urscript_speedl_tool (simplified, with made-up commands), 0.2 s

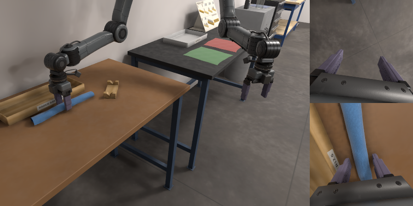R -395 589 916, 0 100 0, 80 0 -60, 58. L 458 490 894, 0 100 0, 96 0 27, 94. Camera 1489, 2 52 85, 100 -4 0

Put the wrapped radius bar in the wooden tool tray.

right: speedl(in_tool([0.000, 0.000, 0.023, 0.00, 0.00, 0.00]), a=5)
right: rq_move(99)
left: speedl(in_tool([0.000, 0.000, 0.000, 0.00, 0.00, 0.00]), a=5)
left: rq_move(0)
